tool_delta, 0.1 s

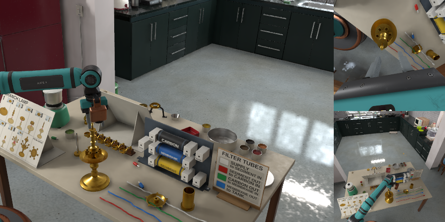R -271 833 1438, 6 100 -6, 94 -3 35, 47. Base. Camera 1173, 2 46 89, 100 -5 0

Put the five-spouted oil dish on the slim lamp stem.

R461536539493489478500 B500500500
